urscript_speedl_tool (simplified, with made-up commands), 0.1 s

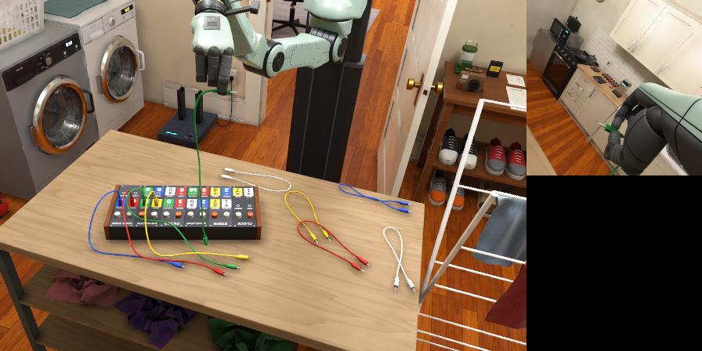R -61 460 875, 2 96 -28, 8 -28 -96, 0, tips 22 43 128, 25 65 131, 8 54 76, -14 51 67. Base. Camera 993, 4 60 80, 100 -6 0

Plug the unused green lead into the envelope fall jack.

speedl(in_tool([0.000, 0.000, 0.000, 0.00, 0.00, 0.00]), a=5)
rq_move(255)
set_thumb([0.000, 0.000, 0.000])
set_index([0.000, 0.000, 0.000])
set_middle([0.000, 0.000, 0.000])
set_ring([0.000, 0.000, 0.000])
set_base([0.000, 0.000, 0.00])
